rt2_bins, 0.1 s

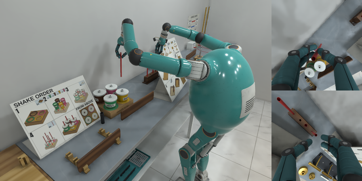R 608 -64 242, 28 7 -96, 87 -45 22, 22, tips 0 -20 145, 12 19 146, -12 19 146. L 556 373 313, 27 7 -96, -53 -82 -21, 2, tips 0 10 146, 12 -7 146, -12 -11 147. Base. Camera -508 1096 722, 68 -55 -48, -63 -78 0

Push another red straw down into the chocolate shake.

0 128 128 128 128 128 128 211 128 128 128 128 128 128 128 128 128 123 145 131 128 128 135 255 128 128 128 128 128 128 128 128 128 128 128 128
